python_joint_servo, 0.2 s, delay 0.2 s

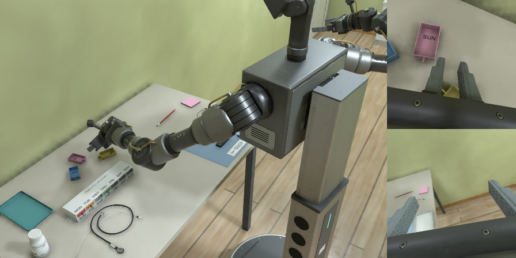R joints 107 143 -59 144 -52 19 -73, 244 -534 469, 94 3 -34, 4 -100 1, 110. L joints 46 26 -40 55 -17 -48 -113, 774 401 56, 66 25 -71, 35 -94 0, 22. Torso joints 797. Base. Camera -536 1052 1136, 58 -57 -59, -72 -70 -3
right.servo_j([1.871, 2.497, -1.031, 2.510, -0.912, 0.326, -1.273])
right.gripper.move(0.110)
left.servo_j([0.811, 0.462, -0.699, 0.962, -0.301, -0.844, -1.973])
left.gripper.move(0.022)
torso.move(0.797)
base.move(0.000, 0.000, 0.000)

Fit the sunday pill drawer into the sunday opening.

right.servo_j([1.869, 2.495, -1.028, 2.510, -0.912, 0.326, -1.271])
left.servo_j([0.760, 0.498, -0.658, 0.992, -0.288, -0.830, -1.992])
